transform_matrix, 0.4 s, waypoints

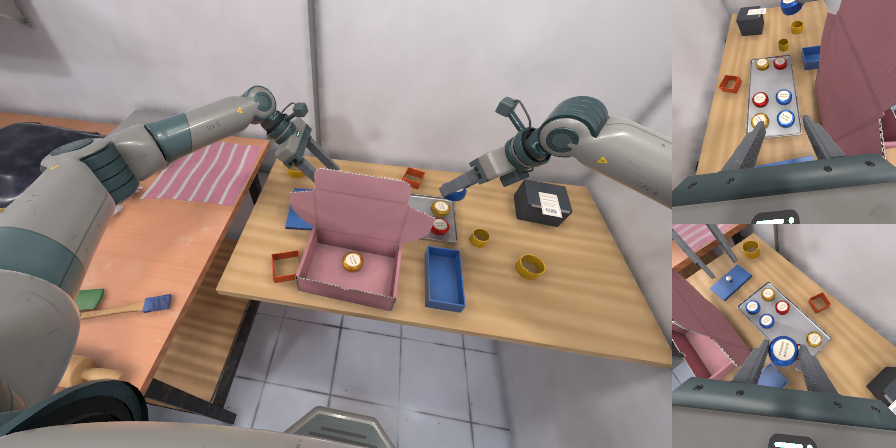R 669 -177 227, 34 36 -87, 62 -78 -8, 55. L 715 128 163, 2 -65 -76, -100 -4 1, 70. Base. Head 10 51. Camera 132 13 705, 62 11 -78, 17 -98 0
right matrix: 0.704 0.622 0.343 0.669 0.511 -0.779 0.364 -0.177 0.494 -0.081 -0.866 0.227; gripper: 0.055
left matrix: 0.030 -0.999 0.018 0.715 -0.755 -0.035 -0.655 0.128 0.655 0.006 -0.756 0.163; gripper: 0.070
base: 0.000 0.000 0.000
head: 0.175 0.891

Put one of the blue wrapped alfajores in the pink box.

right matrix: 0.732 0.620 0.284 0.574 0.520 -0.777 0.356 -0.137 0.441 -0.113 -0.890 0.278; gripper: 0.053
left matrix: -0.076 -0.995 -0.066 0.721 -0.752 0.100 -0.652 0.078 0.655 0.000 -0.755 0.104
base: 0.000 0.000 -0.001
